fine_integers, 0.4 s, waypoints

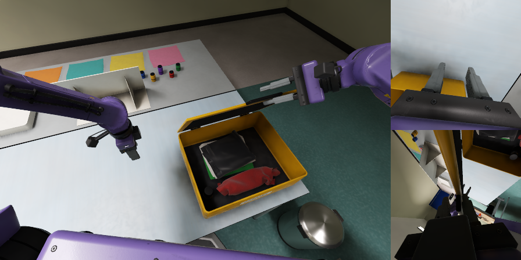R 498 -156 449, 15 79 -60, -71 -33 -62, 28. L 405 260 227, 0 0 -100, 90 43 0, 46. Base. Head 6 54. Camera 122 7 784, 58 6 -81, 10 -100 0
49824,-15572,44947,-20128,9412,2750,2780,40472,26009,22711,16723,26561,-2,4565,0,0,0,997,9502

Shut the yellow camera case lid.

45944,-16965,42947,-19672,8411,3054,2763,40481,26063,22677,16671,26595,139,4565,0,0,-12,997,9512
